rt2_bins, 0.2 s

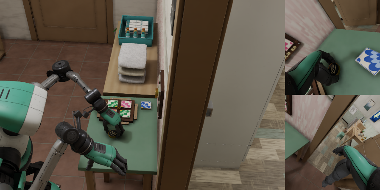R 535 -253 285, 0 0 -100, 100 0 0, 96, tips 15 -12 123, 21 106 124, 4 106 125, -13 107 122, -28 104 102. L 547 140 16, 2 -1 -100, -89 46 -2, 41, tips 15 -18 124, 24 -73 125, 6 -74 125, -10 -40 62, -21 -39 56. Base. Camera 590 -869 1138, 7 75 -65, 100 -6 3

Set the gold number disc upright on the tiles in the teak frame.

0 128 128 128 128 128 128 0 128 128 128 128 128 128 128 128 128 128 128 128 128 128 128 128 128 128 128 128 128 187 128 128 128 128 128 128 128 128 128 128 128 127 128 128 127 128 128 128
